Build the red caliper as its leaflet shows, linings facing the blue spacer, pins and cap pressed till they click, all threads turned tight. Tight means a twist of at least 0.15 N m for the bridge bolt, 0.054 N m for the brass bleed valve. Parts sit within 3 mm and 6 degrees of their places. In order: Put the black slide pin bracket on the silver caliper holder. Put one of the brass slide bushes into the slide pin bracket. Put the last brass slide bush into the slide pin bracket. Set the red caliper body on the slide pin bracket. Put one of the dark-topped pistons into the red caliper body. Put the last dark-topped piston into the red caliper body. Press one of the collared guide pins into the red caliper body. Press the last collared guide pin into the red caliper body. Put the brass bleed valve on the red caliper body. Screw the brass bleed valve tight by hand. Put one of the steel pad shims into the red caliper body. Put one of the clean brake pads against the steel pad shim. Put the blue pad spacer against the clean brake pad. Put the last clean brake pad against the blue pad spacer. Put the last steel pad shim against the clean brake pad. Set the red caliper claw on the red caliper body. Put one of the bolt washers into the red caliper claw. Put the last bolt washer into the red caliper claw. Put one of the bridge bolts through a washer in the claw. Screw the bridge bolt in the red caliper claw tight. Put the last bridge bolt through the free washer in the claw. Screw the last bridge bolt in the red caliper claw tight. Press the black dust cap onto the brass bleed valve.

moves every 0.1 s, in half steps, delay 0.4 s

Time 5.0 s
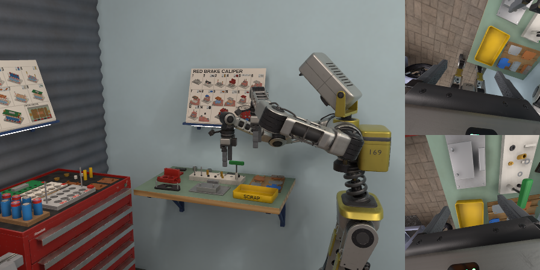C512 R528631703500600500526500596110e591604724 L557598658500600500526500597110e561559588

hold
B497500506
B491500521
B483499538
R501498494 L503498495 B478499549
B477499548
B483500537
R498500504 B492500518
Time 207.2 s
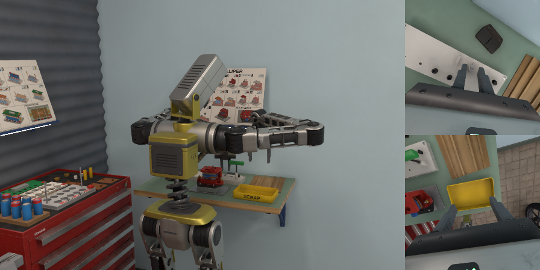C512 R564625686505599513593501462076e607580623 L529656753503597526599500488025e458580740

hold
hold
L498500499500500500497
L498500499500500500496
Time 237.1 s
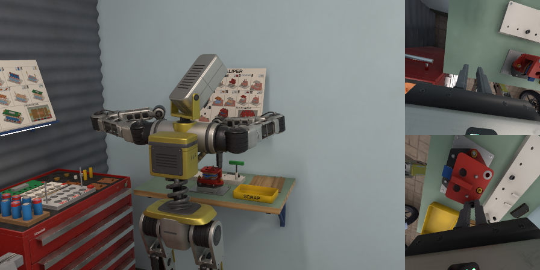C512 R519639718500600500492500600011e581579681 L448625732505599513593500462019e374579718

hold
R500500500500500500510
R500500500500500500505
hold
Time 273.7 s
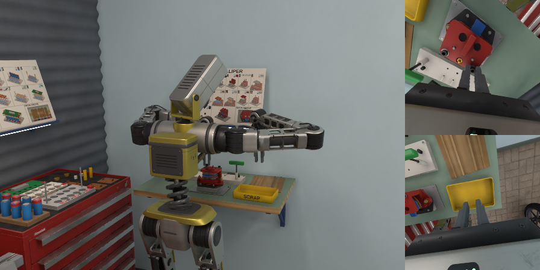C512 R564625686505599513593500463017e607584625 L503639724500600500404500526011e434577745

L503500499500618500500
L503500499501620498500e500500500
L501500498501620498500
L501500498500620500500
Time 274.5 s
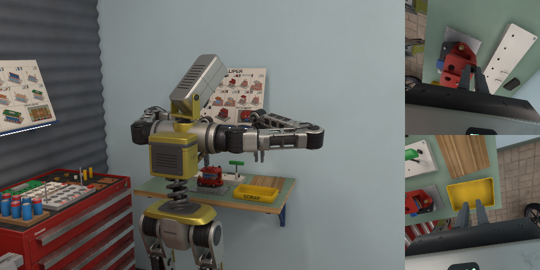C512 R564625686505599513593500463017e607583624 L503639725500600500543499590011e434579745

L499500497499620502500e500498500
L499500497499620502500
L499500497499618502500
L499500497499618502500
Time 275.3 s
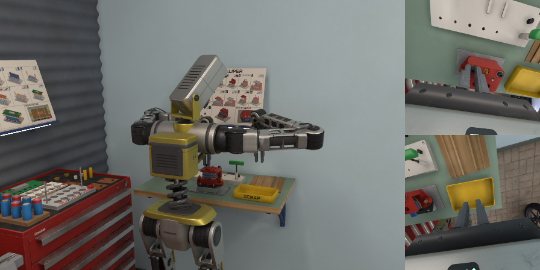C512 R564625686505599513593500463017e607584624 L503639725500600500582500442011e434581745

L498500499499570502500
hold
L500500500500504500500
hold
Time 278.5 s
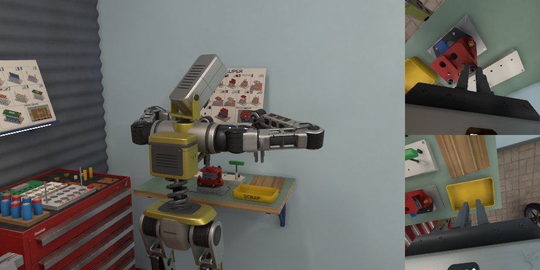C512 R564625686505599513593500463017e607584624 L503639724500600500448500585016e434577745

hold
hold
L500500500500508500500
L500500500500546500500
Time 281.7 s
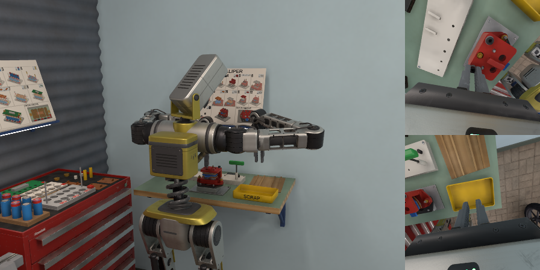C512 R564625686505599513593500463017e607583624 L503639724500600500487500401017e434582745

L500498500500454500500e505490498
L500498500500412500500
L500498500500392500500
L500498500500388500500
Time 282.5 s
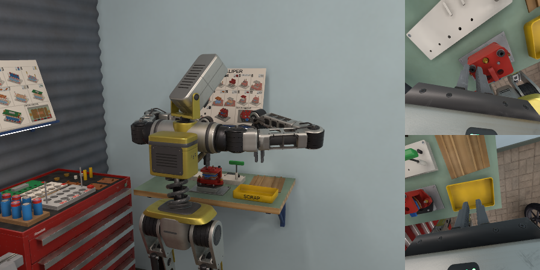C512 R564625686505599513593500463017e607583624 L503639724500600500557500418016e434581745

L500500500500388500500
L500500500500388500500e498490499
L500500500500388500500
L500500500500388500500
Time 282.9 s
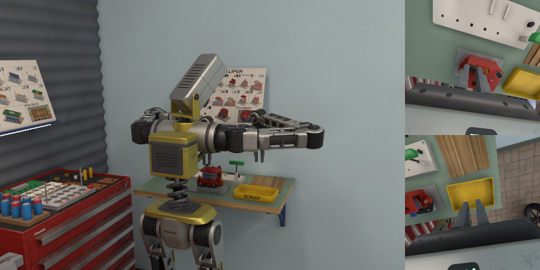C512 R564625686505599513593500463017e607583624 L503639724500600500597500475016e434580745

L500498500500386500500
L500500500500386500500
L500500500500388500500
L500500500501388498500
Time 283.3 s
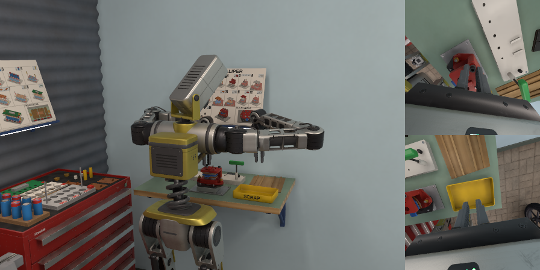C512 R564625686505599513593500463017e607584624 L503639724500600500584500554016e434579745

L500500500500388500500e503492499
L500502500500388500500
L500502500500388500500
L500502500500394500500
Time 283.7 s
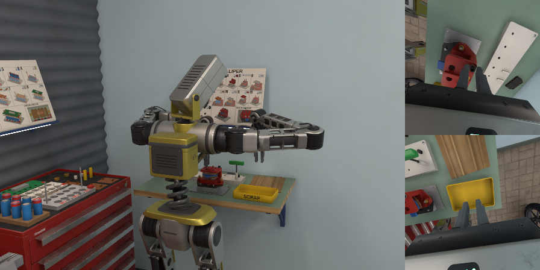C512 R564625686505599513593500463017e607584625 L503639724500600500507500600016e434578745

L500500500500426500500
L500500500500462500484
L500500500500486500500
hold
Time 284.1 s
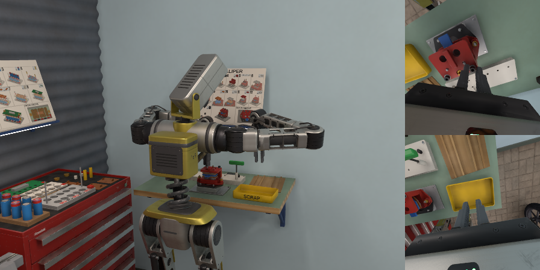C512 R564625686505599513593500463017e607583624 L503639724500600500433500574016e434577745

hold
L500502500500508500500e501490498
L500502500500546500500e501492498
L500502500500588500500
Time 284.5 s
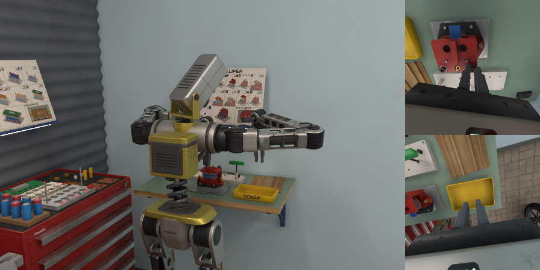C512 R564625686505599513593500463017e607583624 L503639724500600500421500561010e434577745

L500502500500610500500
L500502500500614500500
L500502500500614500500
L500502500500614500500
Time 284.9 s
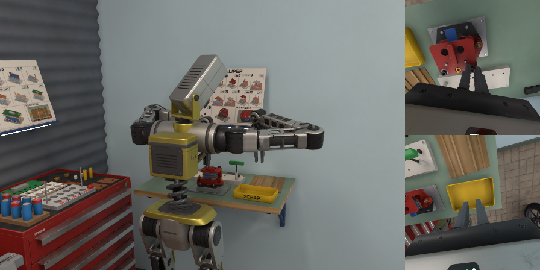C512 R564625686505599513593500463017e607584624 L503639724500600500444500583010e434576745

L500502500500614500500
L500502500500614500500
L500502500500614500500e500498500
L500502500500614500500
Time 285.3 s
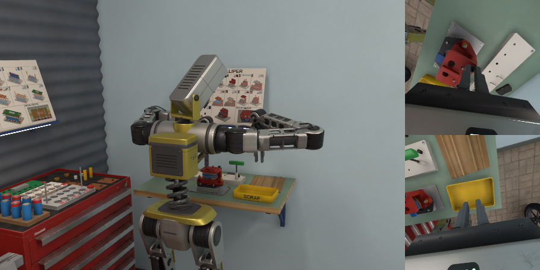C512 R564625686505599513593500463017e607584624 L503639725500600500514500599010e434578745

L500502500500616500500
L500502500500616500500
L500502500500614500500
L500502500500614500500
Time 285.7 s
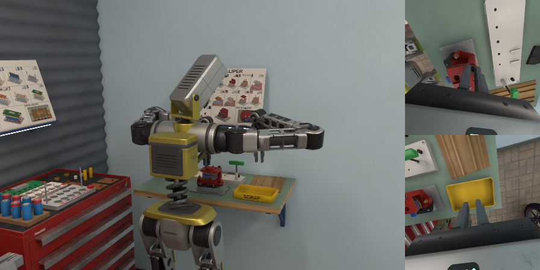C512 R564625686505599513593500463017e607584624 L503639725500600500588500547010e434579745

L500502500500614500500
L500502500500614500500
L500502500500614500500e500498500
L500502500500614500500
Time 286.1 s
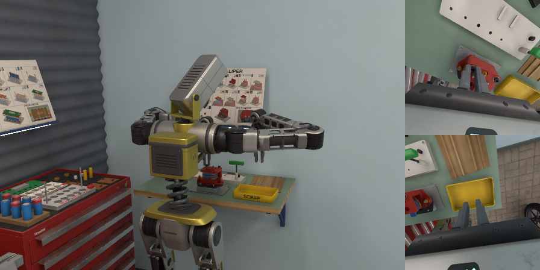C512 R564625686505599513593500463017e607584624 L503639725500600500597500476010e434580745

L500502500500614500500
L500502500500606500500
L500502500500568500500
L500502500500526500500
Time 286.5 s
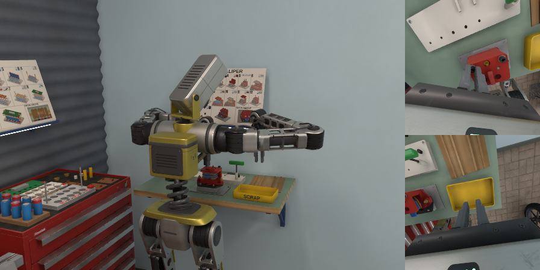C512 R564625686505599513593500463017e607584624 L503639725500600500538500407010e434581745

hold
hold
L500502500500500500510
L500502500500500500506
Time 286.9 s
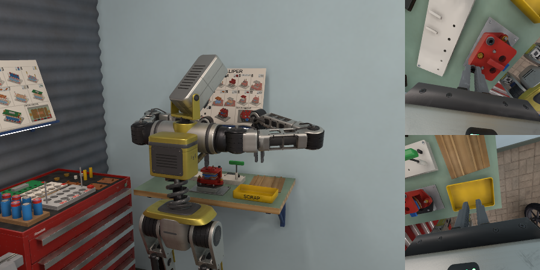C512 R564625686505599513593500463017e607584624 L503639725500600500487500401010e434582745

hold
hold
L500498500500492500500
L500498500500454500500
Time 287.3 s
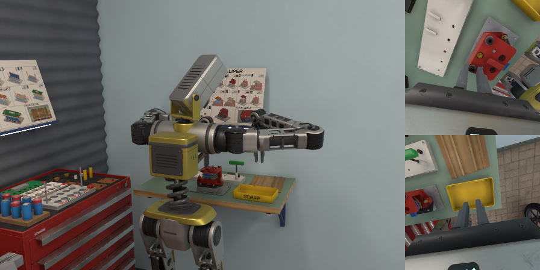C512 R564625686505599513593500463017e607584624 L503639724500600500487500401017e434582745

L500496500500412500500
L500496500500392500500e500490500
L500498500500388500500
L500500500500388500500
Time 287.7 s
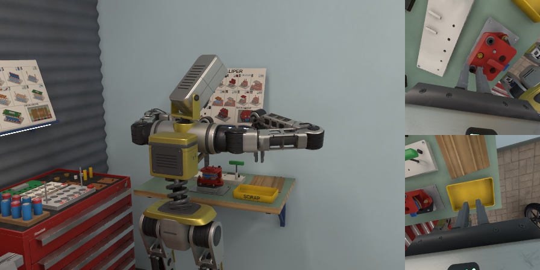C512 R564625686505599513593500463017e607584624 L503639724500600500500500400016e434582745

L500502500500388500500
L500500500500386500500
L500498500500386500500e498490499
L500498500500388500500
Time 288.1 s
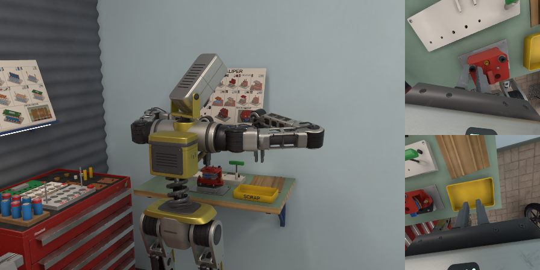C512 R564625686505599513593500463017e607583624 L503639724500600500572500431016e434581745

L500500500500388500500
L500500500500388500500
L500500500500388500500
L500500500500388500500
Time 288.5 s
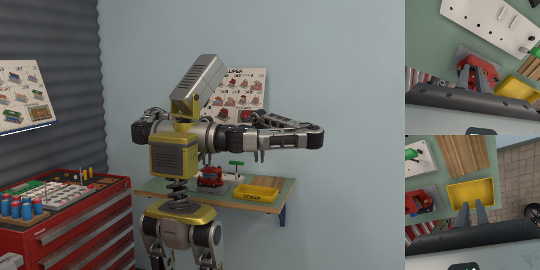C512 R564625686505599513593500463017e607584624 L503639725500600500600500506016e434579745

L500500500500388500500e498488499
L500500500500388500500
L500500500500388500500
L500502500500388500500
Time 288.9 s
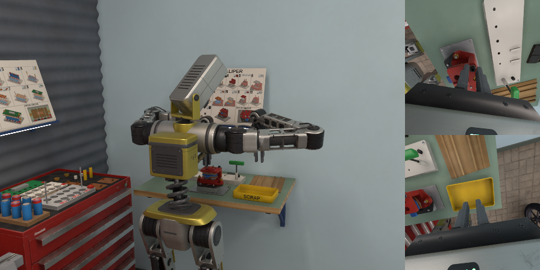C512 R564625686505599513593500463017e607584624 L503639725500600500571500571016e434579745

L500502500502388501500
L500502500502388501500
L500500500500394500500
L500500500500424500500
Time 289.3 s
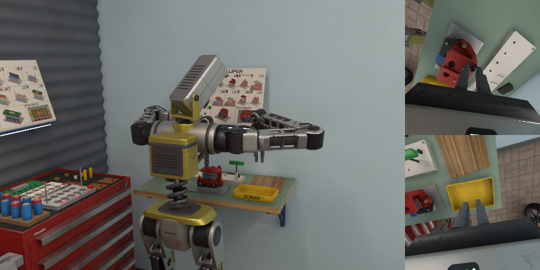C512 R564625686505599513593500463017e607584625 L503639725500600500497500600016e434577745

L500500500500460500483
L500502500500486500500
hold
hold
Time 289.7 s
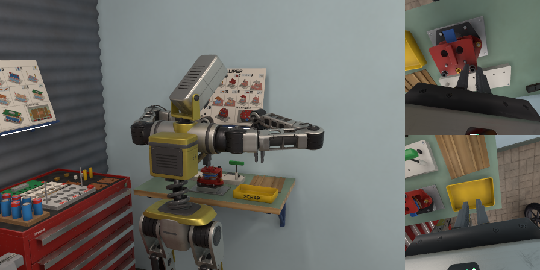C512 R564625686505599513593500463017e607584625 L503639725500600500424500566016e434577745

L500502500500508500500
L500502500500546500500e500496500
L500502500500588500500
L500502500500610500500
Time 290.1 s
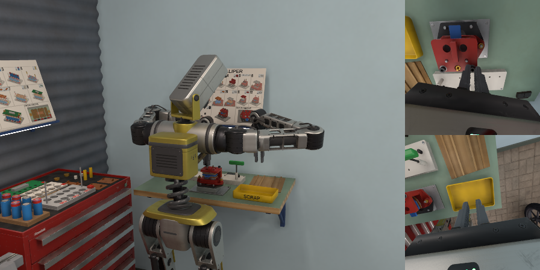C512 R564625686505599513593500463017e607584625 L503639725500600500420500561010e434577745

L500502500500614500500
L500502500500616500500
L500502500500616500500
L500502500500614500500
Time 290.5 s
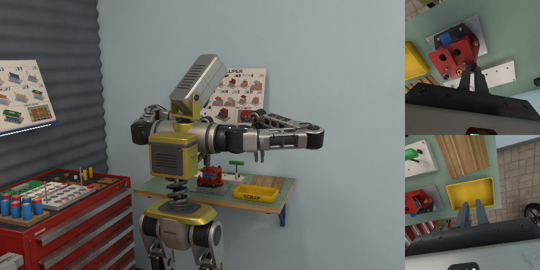C512 R564625686505599513593500463017e607583624 L503639725500600500462500593010e434577745

L500502500500614500500e500502500
L500502500500614500500
L501502498500614500500
L501502498500614500500
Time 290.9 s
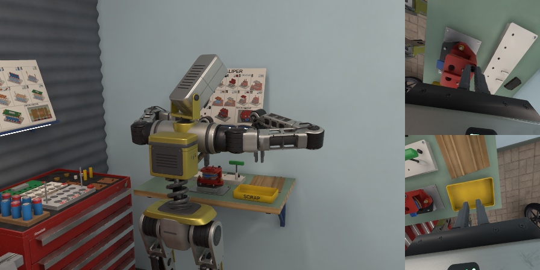C512 R564625686505599513593500463017e607584624 L503639725500600500544500590010e434579745

L501502498500616500500
L500502500500616500500
L500502500499614502500e500498500
L500502500499614502500
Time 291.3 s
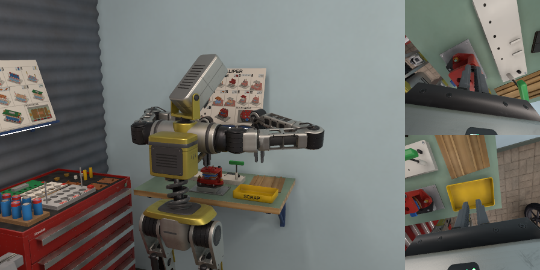C512 R564625686505599513593500463017e607583624 L503639725500600500596500528010e434580745

L500502500500614500500
L500502500500614500500
L500502500500614500500
L500502500500614500500
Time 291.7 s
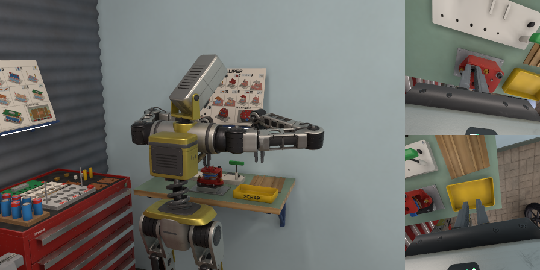C512 R564625686505599513593500463017e607584624 L503639725500600500590500456010e434580745

L500502500500606500500
L500502500500568500500
L500500500500526500500
hold
